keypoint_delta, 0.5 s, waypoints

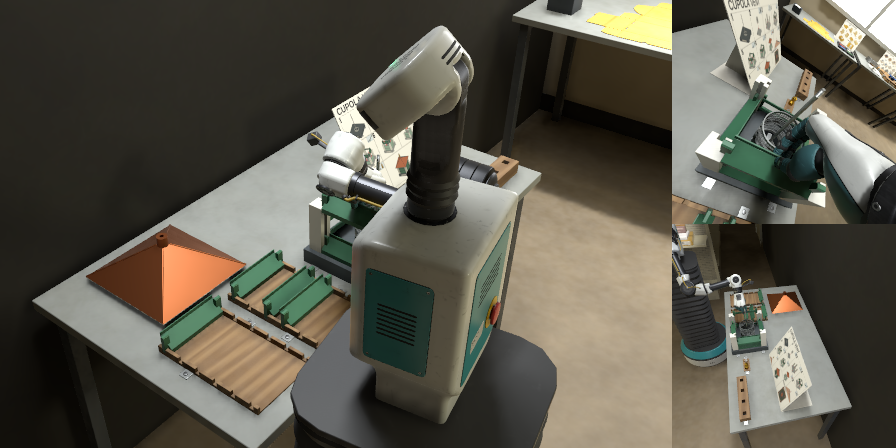R 57 1015 1502, -12 99 5, 65 5 76, 0, tips 15 41 124, 24 53 126, 6 54 125, -10 43 56, -22 42 51. Base. Camera 1222, 0 58 81, 100 -1 0

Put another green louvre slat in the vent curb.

R488547481521502531527494538t502513495i498494497m500495497r500499500l500500500 B500500500
